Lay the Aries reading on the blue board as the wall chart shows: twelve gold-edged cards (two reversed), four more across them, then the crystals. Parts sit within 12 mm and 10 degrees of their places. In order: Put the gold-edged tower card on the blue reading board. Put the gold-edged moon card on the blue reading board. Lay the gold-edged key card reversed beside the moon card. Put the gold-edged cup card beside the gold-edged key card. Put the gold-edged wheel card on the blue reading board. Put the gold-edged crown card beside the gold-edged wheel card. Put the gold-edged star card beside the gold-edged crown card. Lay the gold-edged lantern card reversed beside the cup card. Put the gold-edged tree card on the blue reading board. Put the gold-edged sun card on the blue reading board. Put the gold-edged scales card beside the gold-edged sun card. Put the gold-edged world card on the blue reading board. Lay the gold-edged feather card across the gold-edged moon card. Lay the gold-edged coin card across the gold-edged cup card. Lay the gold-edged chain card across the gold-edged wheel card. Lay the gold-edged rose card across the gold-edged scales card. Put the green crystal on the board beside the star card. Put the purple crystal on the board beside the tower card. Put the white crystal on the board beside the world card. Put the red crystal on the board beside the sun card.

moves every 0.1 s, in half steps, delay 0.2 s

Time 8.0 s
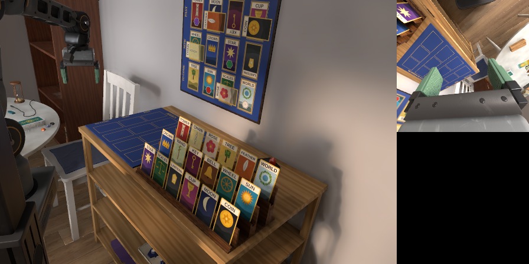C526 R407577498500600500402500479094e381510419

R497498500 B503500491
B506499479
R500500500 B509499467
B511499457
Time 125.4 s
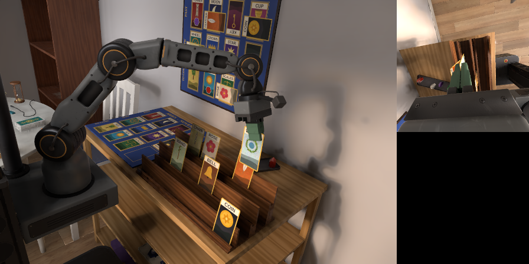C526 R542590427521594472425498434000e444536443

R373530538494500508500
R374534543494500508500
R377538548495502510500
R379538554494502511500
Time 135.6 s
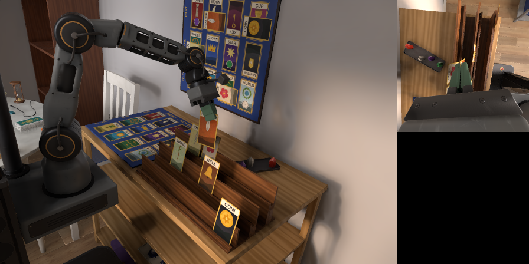C526 R514590466541586469450492414000e416527449

R419506616491454505500
R427510619490454504500
R434516624490454504500
R439522627490454504500
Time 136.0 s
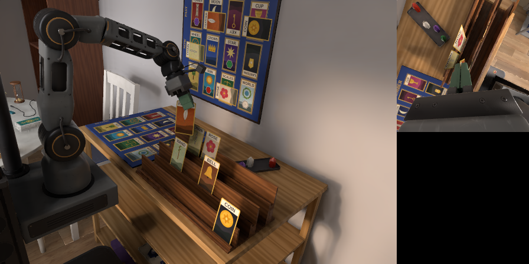C526 R497590489547585477480485403000e410526448

R445526630490454501500
R452530632492456500500
R457540632492458500500
R463550630492462500500
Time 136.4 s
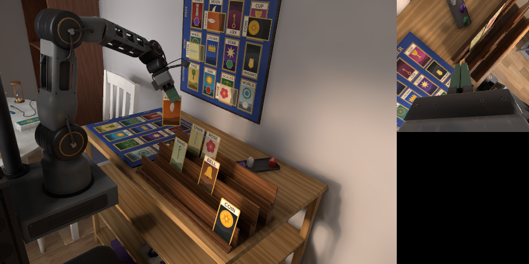C526 R484595514552584486511477403000e413527456

R469558630493464498500
R473560629495466497500
R477560630495468497500
R480558631495470497500
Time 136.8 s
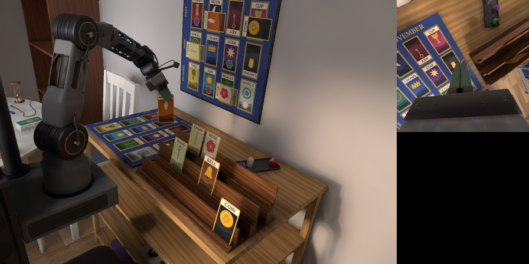C526 R477605541556583495536471411000e417533473

R484558632497472497500
R487558630497474497500
R490558624497478497500
R494556613497482497500
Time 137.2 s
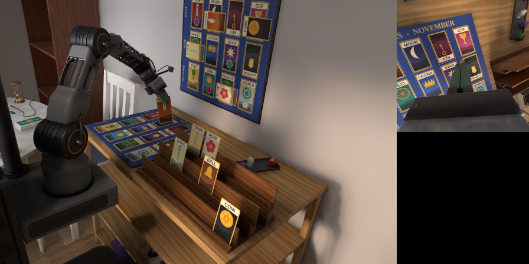C526 R473616567558582504552467422000e419545493

R497558589499488499500
R499558562500492500500
R501550537501494499500
R502538523
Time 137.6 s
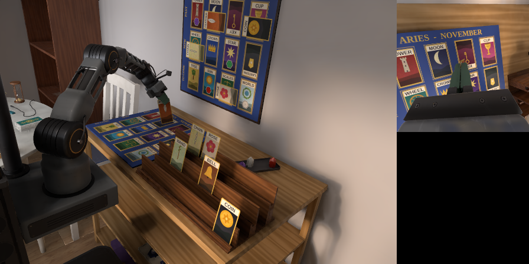C526 R471628588558581508560464428000e421561507

R501522510
hold
hold
R500500500
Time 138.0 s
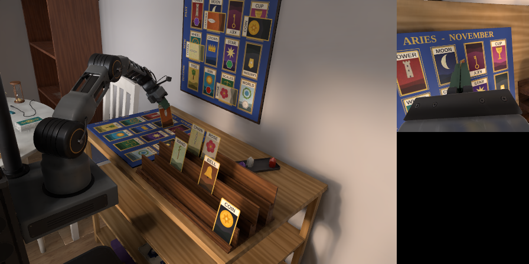C526 R471634592558581509561464430000e421565510

R501500501500500500540
R499500501496500498540
R497502503495500497540
R494502505493500493540
R494504505493500493540
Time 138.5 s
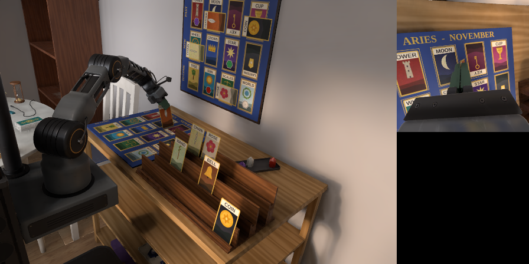C526 R471634592559580508561462430000e421567510

R494502508497500497540
R494502508501500501540
R491504511503500503540
R488508513503500503540
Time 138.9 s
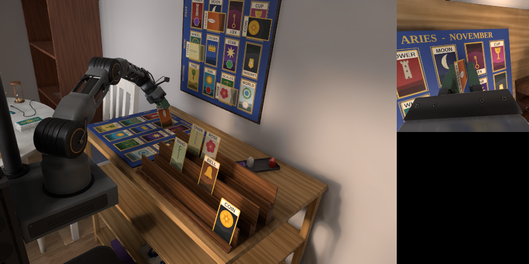C526 R470635593562579506560458431025e420569512

R486512515503500503540
R486514515504500504540
R488520513504500504532
R491524514505500503500
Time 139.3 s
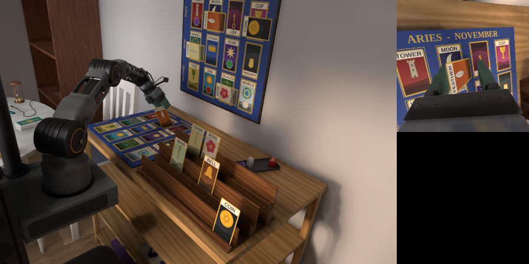C526 R467637596560580507560461430066e419572514

R489528512
R491528511503500503500
R491516511
R494502508
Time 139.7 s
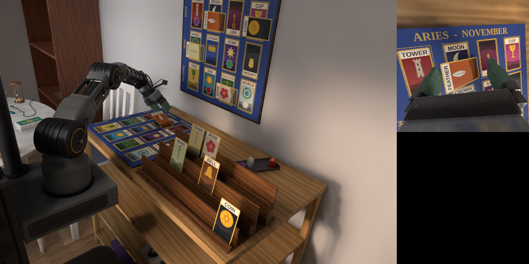C526 R465642599558581509561464429093e419576515

R494496505
hold
hold
hold
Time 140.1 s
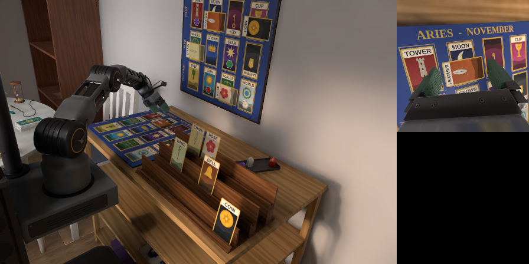C526 R464643600557581510562465429093e418577516

R502490482500506500466
R506480459501512501500
R512468433501522504500
R513466410500532506500
